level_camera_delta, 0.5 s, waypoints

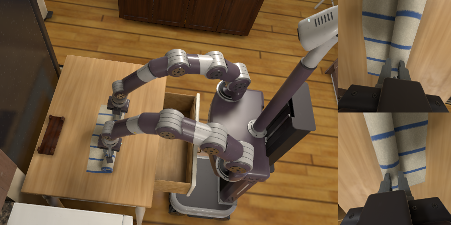R -123 1296 721, -10 99 1, -99 -10 11, 19. L -145 1296 528, -11 99 2, 99 11 -11, 19. Base. Camera 2235, 9 86 50, 99 -10 0

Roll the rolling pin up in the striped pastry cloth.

R428504508501500510500 L429505508501500510500 B500500500
